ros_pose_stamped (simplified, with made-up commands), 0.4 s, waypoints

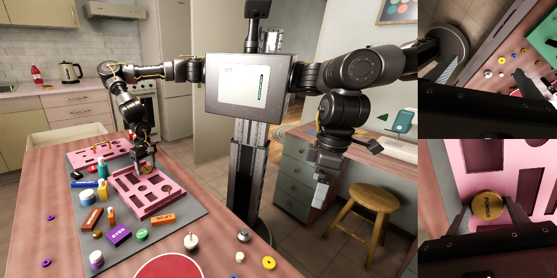R 382 -348 884, 0 0 -100, 98 -17 0, 68. L 451 330 1083, 0 0 -100, 100 0 0, 110. Base. Camera 947 266 1413, -80 -41 -43, -46 89 2
right_pose: {position: {x: 0.3824, y: -0.3477, z: 0.8841}, orientation: {x: -0.766, y: -0.643, z: 0.001, w: 0.000}}
right_gripper: {position: 0.0678}
left_pose: {position: {x: 0.4508, y: 0.3302, z: 1.0830}, orientation: {x: -0.707, y: -0.707, z: 0.001, w: 0.001}}
left_gripper: {position: 0.1100}
base: {forward: 0.0000, left: 0.0000, turn_left: 0.000}

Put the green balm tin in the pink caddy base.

right_pose: {position: {x: 0.3850, y: -0.3457, z: 0.8985}, orientation: {x: -0.768, y: -0.641, z: 0.001, w: 0.000}}
left_pose: {position: {x: 0.4511, y: 0.3301, z: 1.0829}, orientation: {x: -0.707, y: -0.707, z: 0.001, w: 0.001}}
